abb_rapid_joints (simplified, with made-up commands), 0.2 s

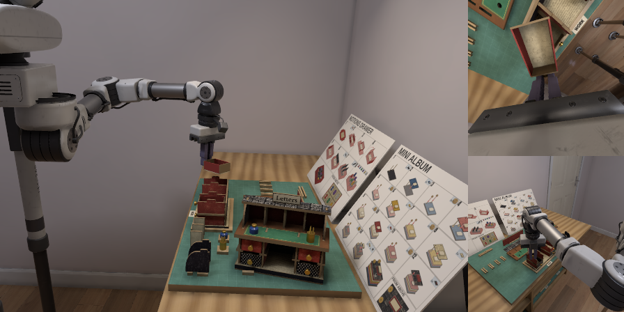R joints -82 101 82 112 77 96 21, 636 194 146, -5 2 -100, -78 -62 2, 9. Torso joints 609. Base. Camera 544 -921 506, 15 94 -29, 99 -15 3
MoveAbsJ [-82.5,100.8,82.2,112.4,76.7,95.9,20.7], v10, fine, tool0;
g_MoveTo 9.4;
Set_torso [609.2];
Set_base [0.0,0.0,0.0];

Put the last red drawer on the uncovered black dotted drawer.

MoveAbsJ [-82.5,102.1,82.2,114.0,75.0,95.3,9.8], v80, fine, tool0;
g_MoveTo 0.4;
